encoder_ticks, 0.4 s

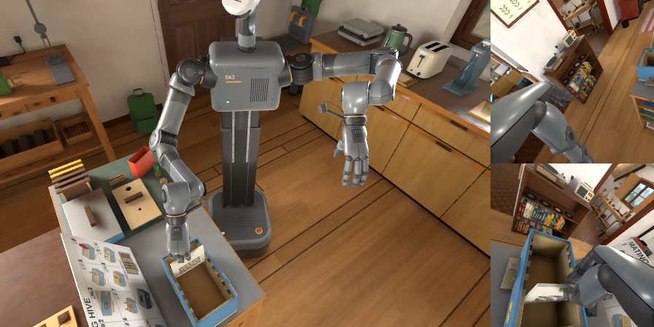R joints 29 29 -21 89 21 -71 29, 682 -243 189, 2 1 -100, 100 -2 2, 0, tips 16 35 124, 24 50 125, 6 45 63, -13 41 57. L joints 78 93 -60 106 -94 69 -144, 557 252 443, 0 0 -100, -100 0 0, 96, tips 17 13 122, 29 -106 123, 6 -107 125, -18 -107 121. Torso joints 822. Base. Camera 1123 -123 1088, -68 9 -73, 9 99 3
2381,2381,1814,3058,2288,1241,2378,0,16,35,124,24,50,125,6,45,63,-13,41,57,2935,3104,1365,3258,981,2828,412,96,17,13,122,29,-106,123,6,-107,125,-18,-107,121,822,0,0,2048

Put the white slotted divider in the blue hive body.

2351,2362,1795,3009,2257,1322,2381,1,19,46,121,24,46,123,6,45,63,-13,41,57,2935,3104,1364,3258,981,2827,412,96,17,13,122,29,-106,123,6,-107,125,-18,-107,121,823,0,0,2048
